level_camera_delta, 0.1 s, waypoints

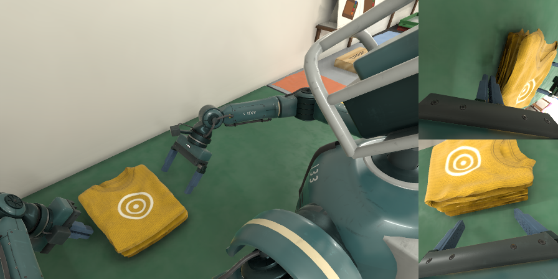R -104 602 586, -49 76 -42, -64 0 77, 109. L -312 602 406, 39 84 37, 62 -54 57, 4. Base. Camera 638, -1 62 79, 100 1 0

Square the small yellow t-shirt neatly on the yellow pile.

R500503499503500496500 L499500499498500500503 B500500500
